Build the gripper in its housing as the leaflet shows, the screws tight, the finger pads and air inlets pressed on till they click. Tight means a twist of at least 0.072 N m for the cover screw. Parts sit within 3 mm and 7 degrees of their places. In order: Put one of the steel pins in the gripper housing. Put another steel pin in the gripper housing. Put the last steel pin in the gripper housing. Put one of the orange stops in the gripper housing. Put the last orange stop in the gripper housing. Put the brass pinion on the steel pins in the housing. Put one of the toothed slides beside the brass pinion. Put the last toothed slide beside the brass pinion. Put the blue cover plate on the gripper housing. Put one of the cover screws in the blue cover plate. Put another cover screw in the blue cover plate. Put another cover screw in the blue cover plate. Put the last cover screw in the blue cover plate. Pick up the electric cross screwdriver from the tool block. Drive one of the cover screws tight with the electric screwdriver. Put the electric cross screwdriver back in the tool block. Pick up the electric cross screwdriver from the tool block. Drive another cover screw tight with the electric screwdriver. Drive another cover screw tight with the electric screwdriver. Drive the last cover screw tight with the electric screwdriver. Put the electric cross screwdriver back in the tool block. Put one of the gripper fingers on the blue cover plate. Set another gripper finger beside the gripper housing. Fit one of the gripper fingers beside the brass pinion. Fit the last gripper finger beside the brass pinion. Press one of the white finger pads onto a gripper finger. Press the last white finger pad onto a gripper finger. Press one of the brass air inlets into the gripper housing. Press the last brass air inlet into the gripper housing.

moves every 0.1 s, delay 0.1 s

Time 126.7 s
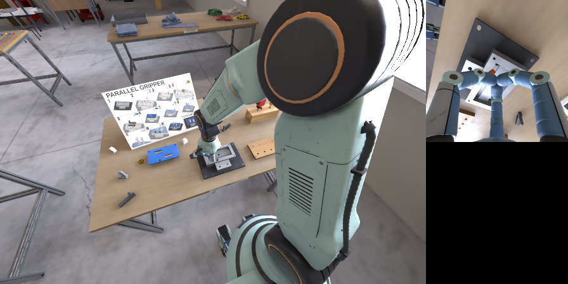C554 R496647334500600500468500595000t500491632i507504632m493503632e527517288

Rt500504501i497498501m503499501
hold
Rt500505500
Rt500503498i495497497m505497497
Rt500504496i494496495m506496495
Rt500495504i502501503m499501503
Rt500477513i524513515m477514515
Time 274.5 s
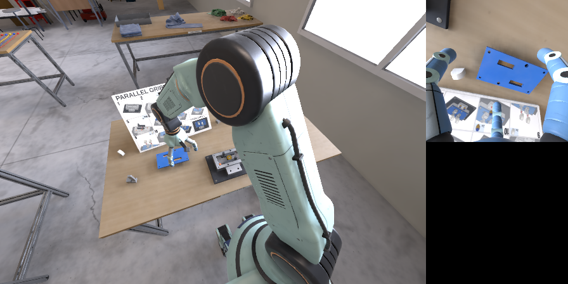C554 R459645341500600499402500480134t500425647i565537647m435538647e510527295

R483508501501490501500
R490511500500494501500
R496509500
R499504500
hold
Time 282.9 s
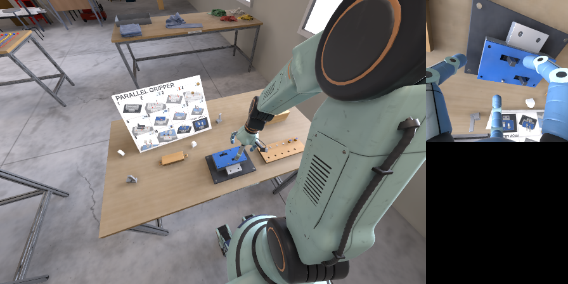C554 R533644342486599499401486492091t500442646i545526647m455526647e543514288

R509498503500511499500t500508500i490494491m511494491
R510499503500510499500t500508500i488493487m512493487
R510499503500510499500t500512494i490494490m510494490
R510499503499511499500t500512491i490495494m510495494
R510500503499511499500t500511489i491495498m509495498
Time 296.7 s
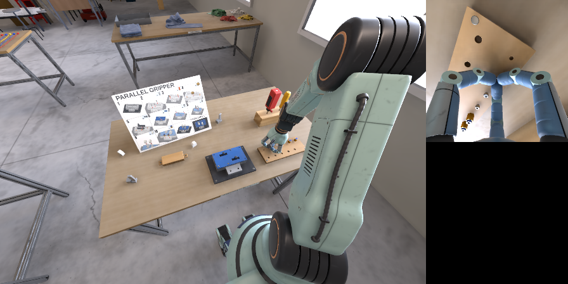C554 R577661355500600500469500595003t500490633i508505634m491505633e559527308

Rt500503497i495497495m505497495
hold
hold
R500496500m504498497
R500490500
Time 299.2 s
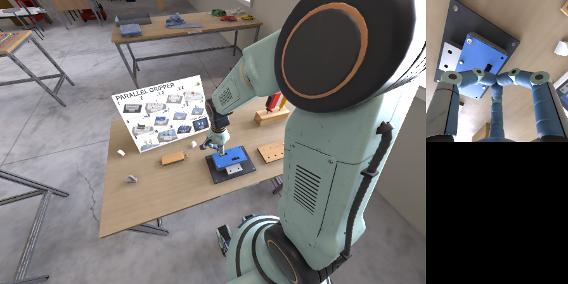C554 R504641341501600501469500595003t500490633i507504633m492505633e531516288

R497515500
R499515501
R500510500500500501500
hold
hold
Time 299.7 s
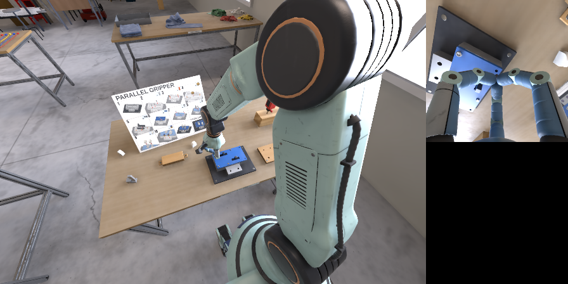C554 R501648340500600500469500595003t500490633i507504633m492505633e528518292

hold
R500504501
R500508501
R500508500
R500507500
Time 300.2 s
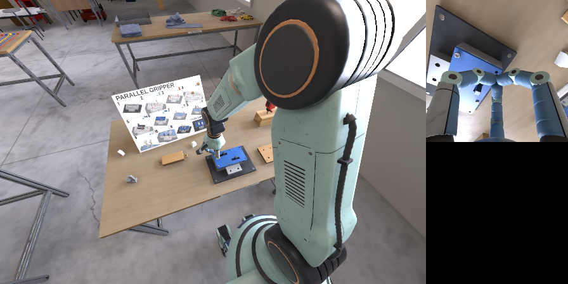C554 R501650341500600500469500595003t500490633i507504633m492505633e527519293

R500506500
R500506500
hold
hold
Rt500504496m503496497
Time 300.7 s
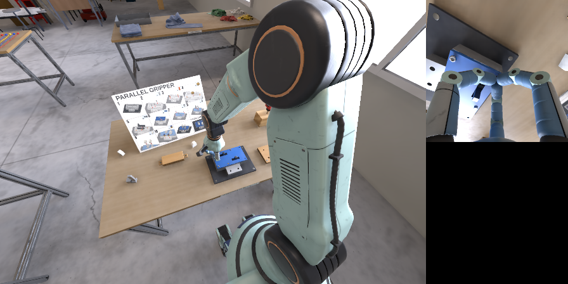C554 R501653341500600500469500595003t500490633i507504633m492504633e526521295

hold
Rt500503497i498499498m502497498
Rt500501500i499499500m501499500
Rt500499501i501501500m499501500
Rt500497501i503502500m497502500
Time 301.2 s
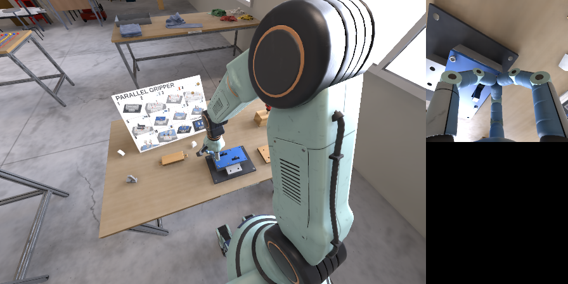C554 R501653341500600500469500595003t500490632i508504633m491504633e526521295

Rt500494500i505503500m495503500
Rt500493500i507504500m494504500
hold
Rt500498500
hold
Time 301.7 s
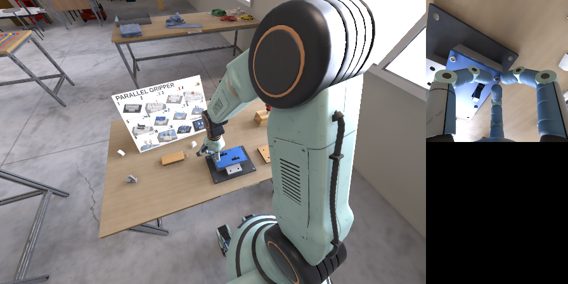C554 R501653341500600500469500595017t500483633i514508633m486508633e526521295

hold
R500499500
R500494500
R500487500
R500481500
R501479500
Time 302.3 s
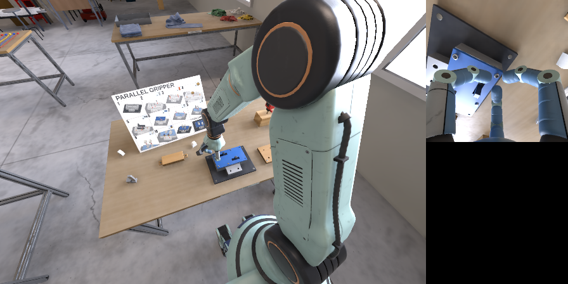C554 R501650341500600500469500595019t500482633i515509633m485508633e527519293

R509487502499499500500
R518495504
R531500507500500500500
R542501509
R547501510
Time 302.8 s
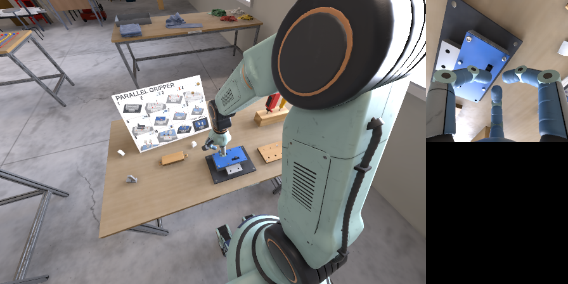C554 R512644343500600500468500595019t500482633i515509633m485508633e534516290

R549501511
R550501511
R550502511
R550502511
R550502511
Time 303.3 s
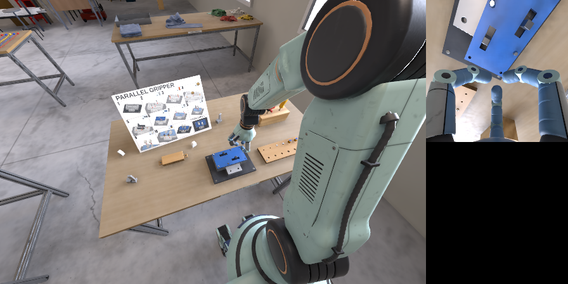C554 R536645348499600500468500595019t500482633i515509633m485508633e541516292

R550501511
R551501511
R551502511
R550501511
R549501511
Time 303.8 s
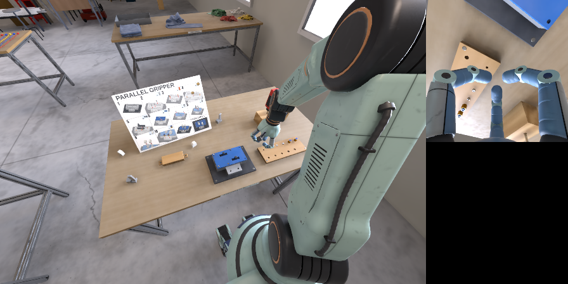C554 R567646354499600499468500595019t500482633i515509633m485508633e553519298

R547502510
R537502508
R525503506
R512511503
R504520501
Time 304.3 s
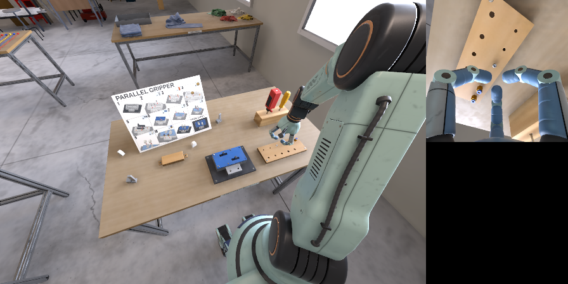C554 R586646358499600499468500595019t500482633i515509633m485508633e560523302

R500520500
R500516500
R500509500
hold
hold
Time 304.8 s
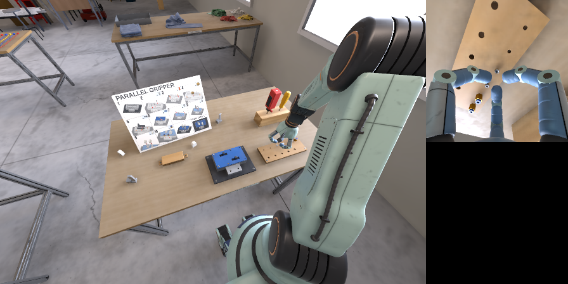C554 R587655358500600499468500595019t500482633i515509633m485508633e562527307

R499505499
R499511499501501499500
R500513500
R500512500
R500508500
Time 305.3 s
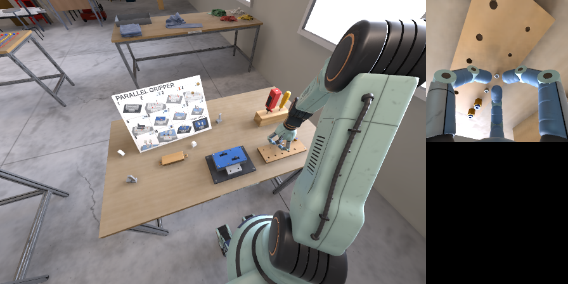C554 R587659358500600500469500595019t500482633i515509633m485508633e563528309

hold
hold
hold
Rt500506500i495497500m505498500
hold
hold
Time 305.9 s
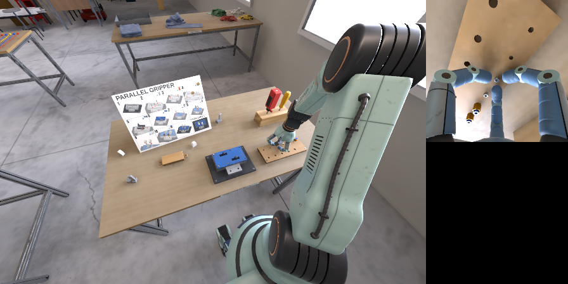C554 R587661358500600500469500595015t500485633i513508633m486508633e563529310

Rt500505500i495497500m505497500
Rt500504500i495497500m504497500
Rt500505500m504497500
Rt500500499i499499499m501499499
Rt500502498i496498496m504498497
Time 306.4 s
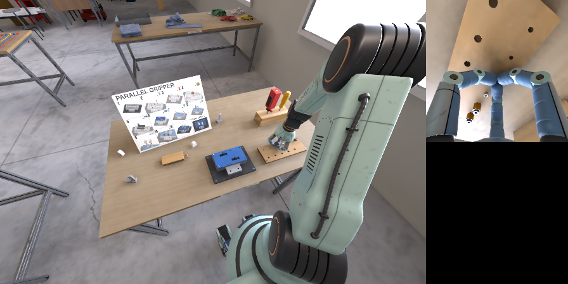C554 R587661358500600500469500595003t500491633i508505634m491505633e563529310

Rt500503497i495497495m505497496
hold
R500498500
R500493500
R499487500i496497497
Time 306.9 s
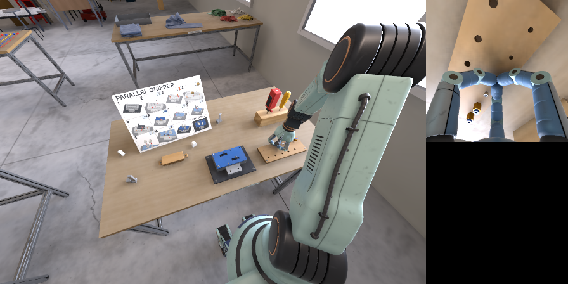C554 R587660358500600500469500595003t500491633i508505633m491505633e563529310

R497483499
R487481498
R472479497
R460480494
R453484493
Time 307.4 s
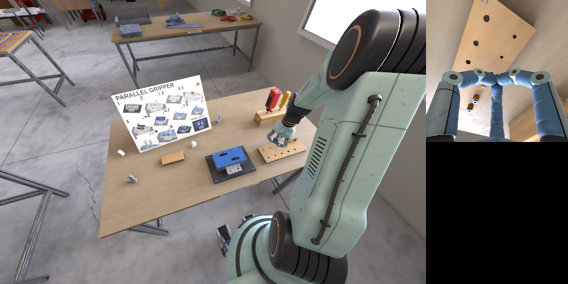C554 R580651357501600501469500595003t500491633i508505633m491505633e558523303

R450488493
R449491493499499501500
R449494493
R448496493
R451499493
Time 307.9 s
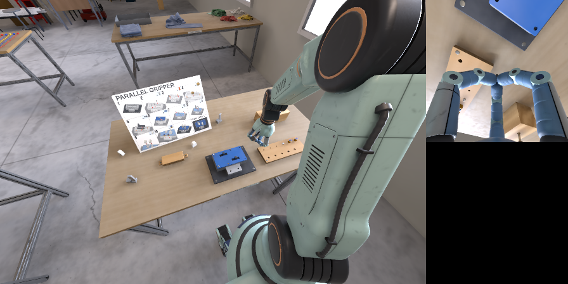C554 R553645353501600500469500595003t500491633i508505633m491505633e546518295

R458503494
R470507496
R485509499
R495508500
R499504500
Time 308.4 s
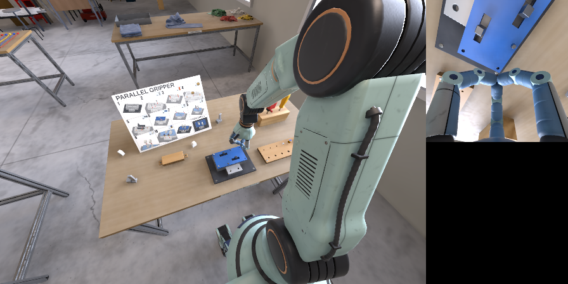C554 R534647351501600500468500595003t500491633i508505633m491505633e540518296

hold
hold
R501504500500500501500
R501508500
R501509500
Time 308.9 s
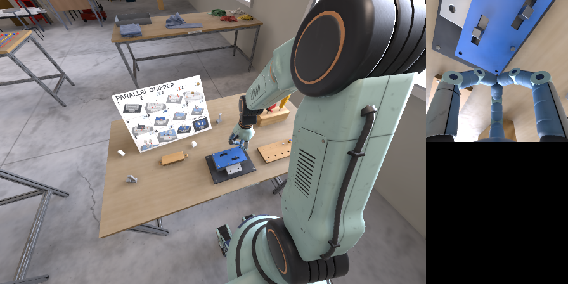C554 R534649351500600500468500595003t500491633i508505633m491505633e540519296

R500507500
R500506500
R500506500
hold
hold
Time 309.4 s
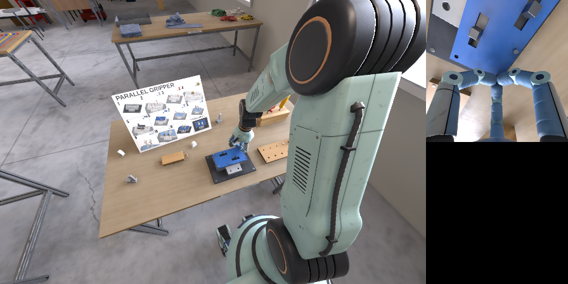C554 R534653351499600500468500595003t500491633i508505633m491505633e539520299

Ri496498497
hold
hold
Rt500500499i499500498m501500498
Rt500495500i504503500m496503500
Rt500491501i508505501m492505501
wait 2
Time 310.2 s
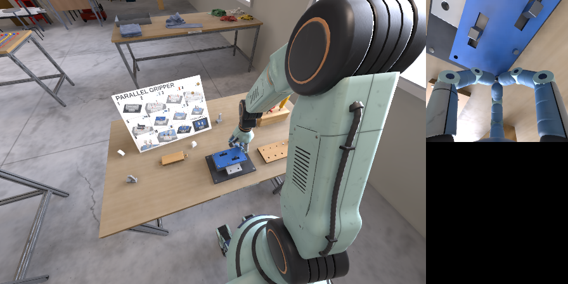C554 R534653351499600500468500595011t500486632i512507632m488507632e539521299

hold
hold
hold
R500494500
R501488500
R511487502
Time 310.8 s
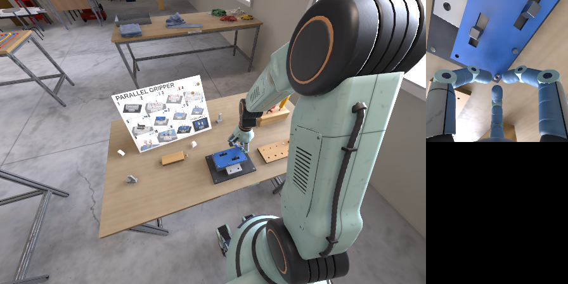C554 R534651351499600500468500595019t500483633i515509633m485509633e539520298

R522489504
R536492506
R547495508
R553498510
R553501510
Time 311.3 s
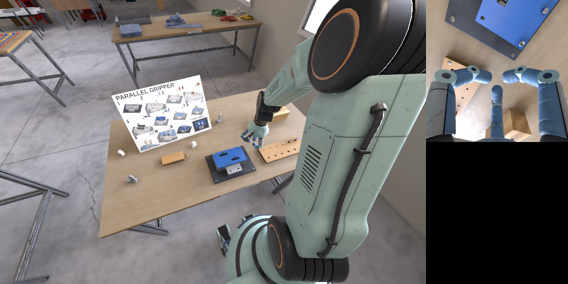C554 R555646354499600500468500595019t500483633i515509633m485509633e548519297

R553502509
R554503509
R553506509
R552508509
R547510508
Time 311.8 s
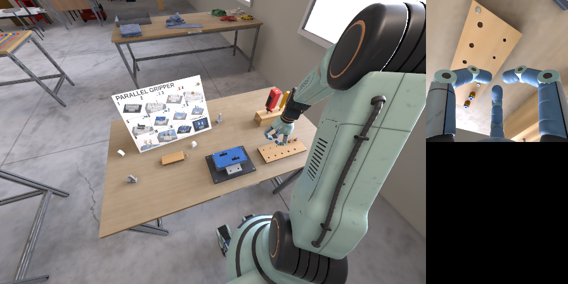C554 R584649359498600500468500595019t500483633i515509633m485509633e560524304

R541513507
R526514504
R510513502
R502507501
R500503500
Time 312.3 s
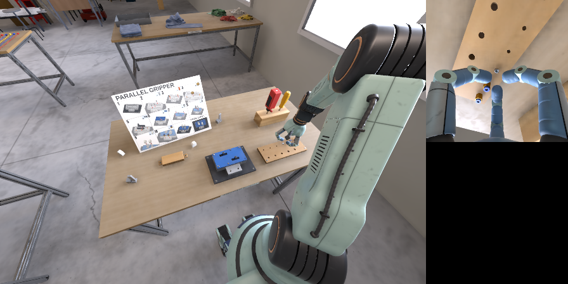C554 R597655361499600500468500595019t500483633i515509633m485509633e567530309

hold
hold
R500505500500501499500
R499511500
R499514500
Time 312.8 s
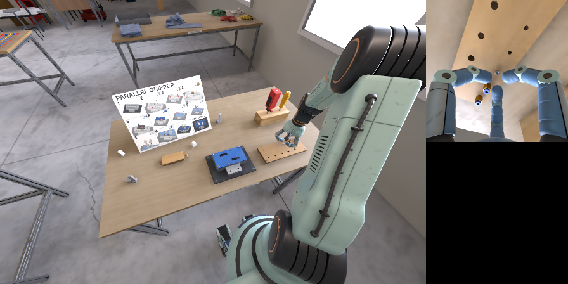C554 R597657361500600500469500595019t500483633i515509633m485509633e567530309

R500513500
R500508499
R500502500
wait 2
Rt500506500i495497500m504497500
hold
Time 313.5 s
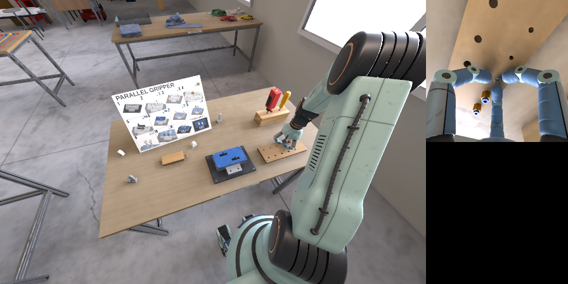C554 R597661361500600500469500595019t500483633i515509633m485509633e568532312

Rm505497500
Rt500505500i495497500m505497500
Rt500505500i495497500m505498500
Rt500505500i495497500m505497500
R500499500t500501499i498499498m502499498
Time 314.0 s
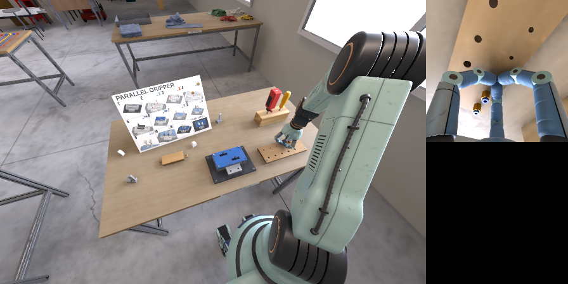C554 R597661361500600500469500595004t500491633i509505634m491505634e568532312

R500496500t500502497i495497495m505497495
R500492500t500503496
R499486499t500503497
R495483497500501500500
R482481492500504500500
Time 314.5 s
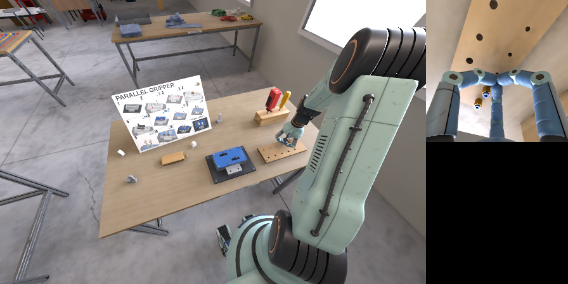C554 R596656360500600500470500595003t500491633i508505633m491505633e567529308

R469481486500507500500m504498497
R461483482500510500500
R457486480499511500500
R455490479499511500500
R454493478500511501500
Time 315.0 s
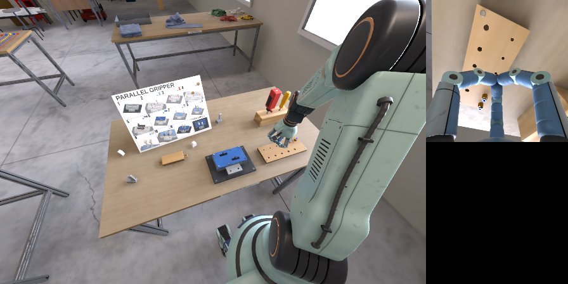C554 R579648353501600500483500599003t500491633i508505633m491505633e557520299

R454494478500511501500
R454495478499511501500
R453497478499511501500
R454499479499511501500
R459502481500510501500
